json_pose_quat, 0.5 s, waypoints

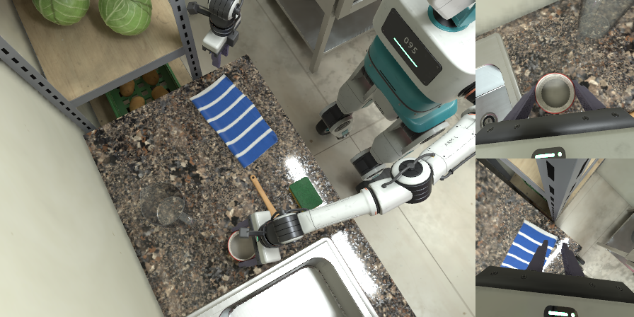R 548 -309 133, 7 -10 -99, -86 -51 -1, 36. L 766 209 25, 45 -13 -88, -29 -96 0, 89. Camera 781 293 1147, -12 -27 -95, -88 48 -3
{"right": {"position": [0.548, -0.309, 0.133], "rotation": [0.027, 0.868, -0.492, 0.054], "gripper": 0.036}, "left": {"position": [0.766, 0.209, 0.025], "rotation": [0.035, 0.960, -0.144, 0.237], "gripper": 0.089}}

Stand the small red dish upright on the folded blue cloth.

{"left": {"position": [0.766, 0.209, 0.050], "rotation": [0.035, 0.960, -0.144, 0.236], "gripper": 0.076}}
